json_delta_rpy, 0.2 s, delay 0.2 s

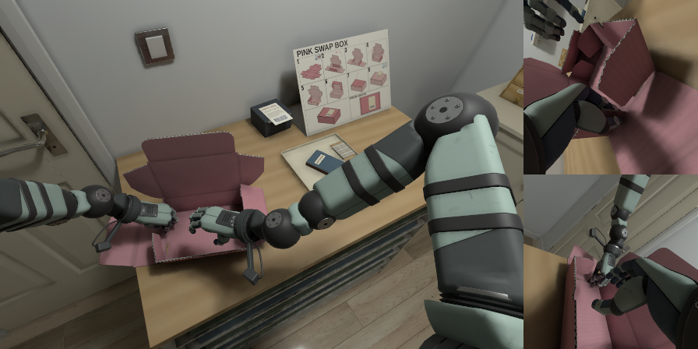R 426 31 116, 26 37 -89, 51 73 45, 44, tips 13 12 104, 18 68 106, 3 68 105, -11 69 102. L 531 142 20, 21 -2 -98, 10 99 0, 0, tips 9 -30 104, 17 -39 104, 4 -42 104, -11 -42 102. Base. Head -14 49. Camera 128 -20 637, 64 -16 -75, -25 -97 0

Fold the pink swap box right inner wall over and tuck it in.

{"right": {"position": {"x": 5.5, "y": 1.9, "z": -19.9}, "rotation": {"roll": 0.9, "pitch": -0.6, "yaw": -2.6}, "grip": 0.56}}
